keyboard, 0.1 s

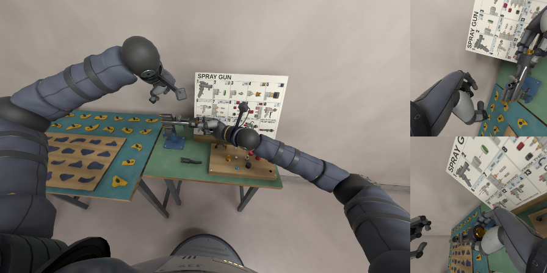R -42 374 414, -99 0 11, 10 46 88, 32, tips 16 23 124, 24 70 125, 6 71 126, -10 40 62, -21 39 56. L -164 273 443, -47 85 23, -44 0 -90, 18, tips 17 -24 106, 17 -70 107, 6 -43 75, -10 -40 66, -22 -39 60. Base. Camera 1395, 0 74 67, 100 0 0

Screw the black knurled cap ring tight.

R> k10 j1 x15 middle 0 -1 -1 ring 0 0 -1 L> x1
